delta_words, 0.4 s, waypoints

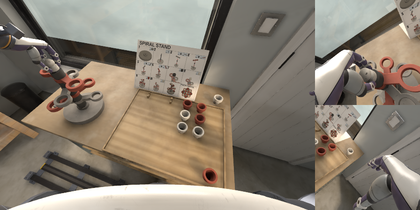R 450 244 179, 0 100 0, 0 0 100, 96, tips 15 -12 123, 21 106 124, 4 106 125, -13 107 122, -28 104 102. L -436 294 432, 2 100 1, -12 1 -99, 28, tips 16 -25 124, 23 -68 125, 6 -69 125, -9 -40 61, -21 -39 55. Base. Head 0 52. Camera 593, 0 79 62, 100 0 0

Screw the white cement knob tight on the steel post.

R right 0 tipaway 0 L left 2 away 1 tipaway 1 cw 48 tipleft 1 close 16t499485497i499509498m500508498r499500497l500499497 B500500500
